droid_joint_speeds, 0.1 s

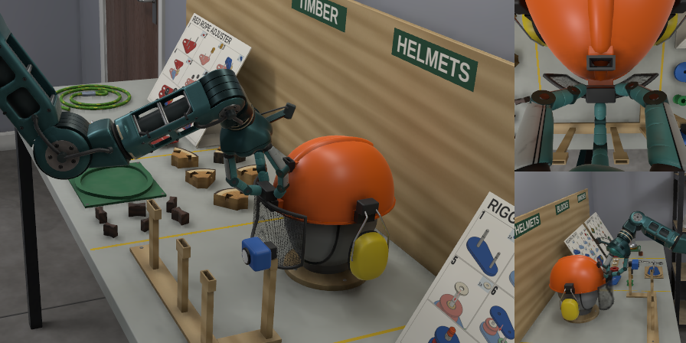R joints 13 26 91 44 -87 107, 604 -29 197, 33 2 -94, -42 -89 -16, 35, tips 0 -33 152, 30 17 153, -9 5 146. Torso joints 825. Base. Camera 90 -1284 806, 34 85 -39, 93 -35 5

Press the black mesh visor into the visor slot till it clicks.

[0.11, 0.04, 0.32, 0.05, -0.33, 0.19, 0.75, 0.000, -0.017, -0.005, 0.008, 0.015, -0.003, 0.000, 0.000, 0.000, 0.000, 0.000, 0.000, 0.00]
